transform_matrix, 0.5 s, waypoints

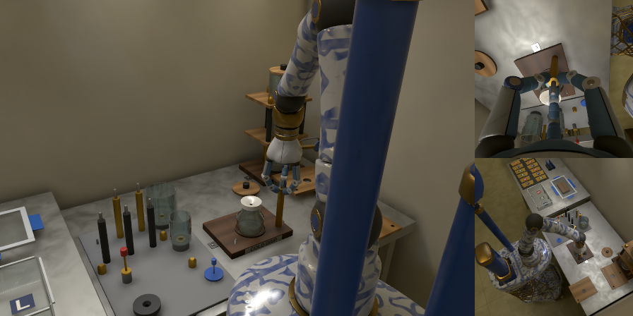R 401 -156 146, 2 -2 -100, -64 77 -2, 12, tips 0 -14 145, 12 7 144, -11 7 144. Base. Camera -299 462 676, 75 -51 -43, -55 -84 3
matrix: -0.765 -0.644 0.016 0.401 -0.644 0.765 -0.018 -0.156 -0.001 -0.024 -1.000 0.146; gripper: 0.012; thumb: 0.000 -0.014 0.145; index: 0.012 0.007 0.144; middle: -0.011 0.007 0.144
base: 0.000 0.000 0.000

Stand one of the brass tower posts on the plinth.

matrix: -1.000 0.004 0.002 0.401 0.004 1.000 -0.019 -0.155 -0.002 -0.019 -1.000 0.144; gripper: 0.000; thumb: 0.000 0.001 0.137; index: -0.005 -0.005 0.132; middle: 0.006 -0.004 0.132
